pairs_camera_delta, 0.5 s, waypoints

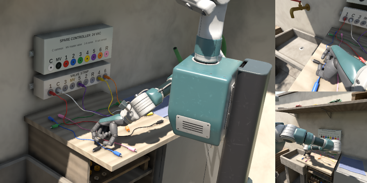R -140 199 1702, -34 94 -4, -82 -28 50, 10, tips 18 29 106, 18 65 108, 6 43 74, -10 40 66, -21 39 60. Base. Camera 864, 9 -92 -38

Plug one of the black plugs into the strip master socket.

position x=-6 y=+8 z=-2 rotation rx=+0.1 ry=+0.0 rz=-0.1 grip=+1 thumb thumb_x=+0 thumb_y=-1 thumb_z=-1 index index_x=+0 index_y=+0 index_z=+0 middle middle_x=+0 middle_y=+0 middle_z=+0 ring ring_x=+0 ring_y=+0 ring_z=-1 little little_x=+0 little_y=+0 little_z=+0 | base forward=+0 left=+0 turn_left=+0.0
